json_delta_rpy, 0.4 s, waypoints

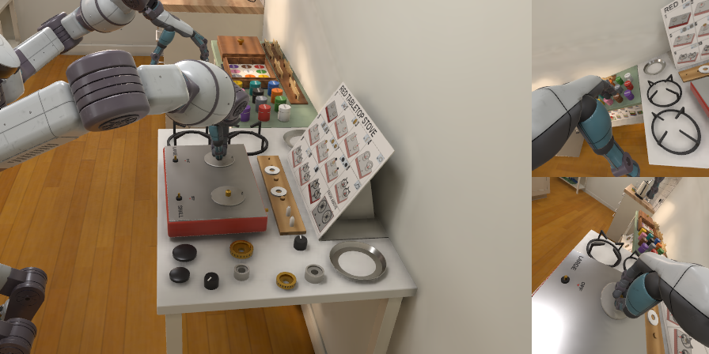R 737 104 89, 0 0 -100, 15 99 0, 1, tips 20 46 151, 32 61 152, 8 74 155. L 642 415 244, 1 0 -100, -94 -34 -1, 119, tips 22 29 142, 30 -145 144, 6 -145 145. Base. Camera 576 -1195 843, 19 82 -53, 98 -18 8

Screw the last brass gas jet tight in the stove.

{"right": {"position": {"x": 1.4, "y": 0.0, "z": -2.2}, "rotation": {"roll": 0.0, "pitch": -0.1, "yaw": 0.0}, "grip": 0.20, "thumb": {"thumb_x": 1.2, "thumb_y": -9.6, "thumb_z": 1.4}, "index": {"index_x": 1.7, "index_y": 22.0, "index_z": 2.5}, "middle": {"middle_x": 0.5, "middle_y": 8.3, "middle_z": 0.0}}, "left": {"position": {"x": 0.4, "y": 0.4, "z": -0.4}, "thumb": {"thumb_x": 0.0, "thumb_y": 1.0, "thumb_z": -0.1}, "index": {"index_x": 0.0, "index_y": -0.1, "index_z": -0.6}, "middle": {"middle_x": 0.0, "middle_y": -0.4, "middle_z": -0.2}}, "base": {"forward": 0.0, "left": 0.1, "turn_left": 0.0}}
